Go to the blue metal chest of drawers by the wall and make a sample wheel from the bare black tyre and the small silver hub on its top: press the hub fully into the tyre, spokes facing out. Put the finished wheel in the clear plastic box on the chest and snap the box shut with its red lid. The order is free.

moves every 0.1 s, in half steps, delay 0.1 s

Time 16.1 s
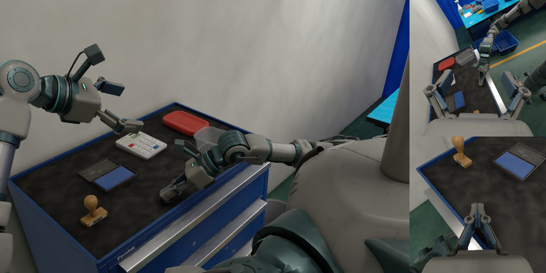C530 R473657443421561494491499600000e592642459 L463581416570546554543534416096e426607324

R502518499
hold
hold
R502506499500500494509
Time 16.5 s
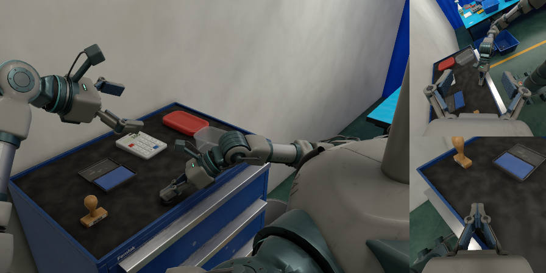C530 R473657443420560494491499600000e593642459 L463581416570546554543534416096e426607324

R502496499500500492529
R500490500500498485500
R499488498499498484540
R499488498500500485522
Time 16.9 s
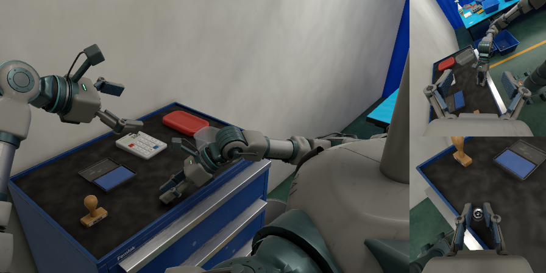C530 R472656443426567493491500600048e589639461 L462582416570546554543534416096e426607324

R501488498501500487500
hold
R502494499
hold
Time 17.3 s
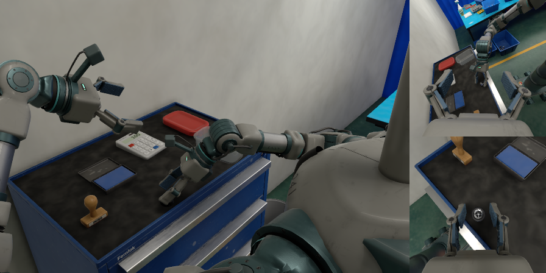C530 R472655443430571493491501600050e586638462 L462581416570546554543534416096e426607324

hold
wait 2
R502504499501506498497
R502510499502512493495
R501512498502514493500
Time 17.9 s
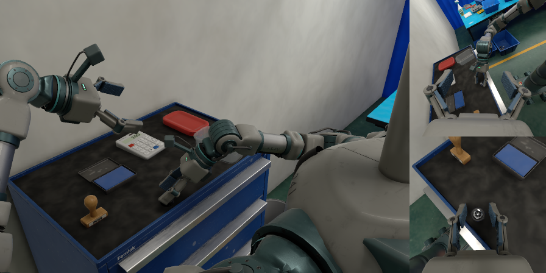C530 R472656443431572496495500600045e585638461 L462581416570546554543534416096e426607324

R501510498500512494500
R501512498
R502514499
hold
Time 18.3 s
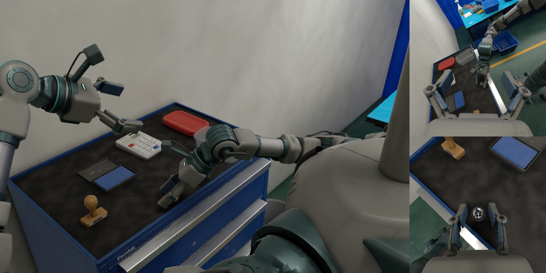C530 R472660443433574500500500600045e583639460 L462581416570546554543534416096e426607324

R504500499
hold
R502498499500500500460
R502498499500500500460
R502496499500500500460
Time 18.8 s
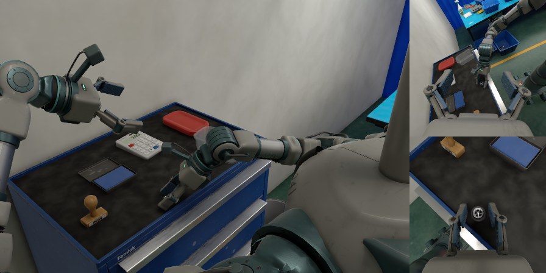C530 R472660443433574500500500600037e584640460 L462581416570546554543534416096e426607324

R504496499500500500490
R502496499501500502490
R502498499501500502490
R506488505500500500500
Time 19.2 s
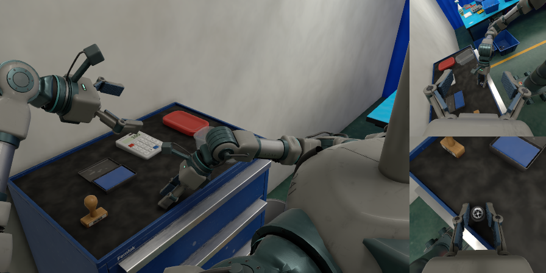C530 R472660443433574500500500600034e584640460 L462581416570546554543534416096e426607324

R513472515
R520452527
R528434540
R534426553
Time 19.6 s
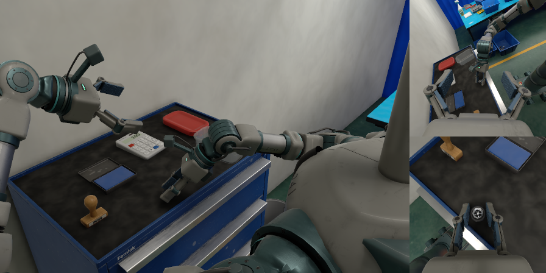C530 R474653447433574500500500600034e587635463 L462581416570546554543534416096e426607324

R541426563
R541440563501492498500
R536462554503478495500
R532478547504468493500
